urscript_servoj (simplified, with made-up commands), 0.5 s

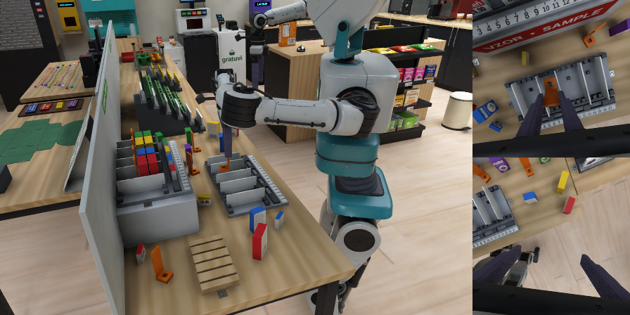R joints -17 134 23 106 -50 81 -152, 400 -334 291, 0 0 -100, 0 -100 0, 128. L joints 102 27 -97 101 100 -87 94, 440 86 167, 1 0 -100, 36 -93 0, 31. Torso joints 397. Base. Camera 176 1070 706, 20 -85 -49, -98 -22 -3
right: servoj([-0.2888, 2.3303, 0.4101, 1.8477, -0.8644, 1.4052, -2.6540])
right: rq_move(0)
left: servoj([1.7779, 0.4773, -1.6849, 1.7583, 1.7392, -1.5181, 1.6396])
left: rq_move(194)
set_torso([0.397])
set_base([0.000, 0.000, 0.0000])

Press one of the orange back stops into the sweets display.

right: servoj([-0.2875, 2.3295, 0.4092, 1.8503, -0.8659, 1.4037, -2.6528])
left: servoj([1.6832, 0.4798, -1.7544, 1.8307, 1.6266, -1.4186, 1.8671])
left: rq_move(254)
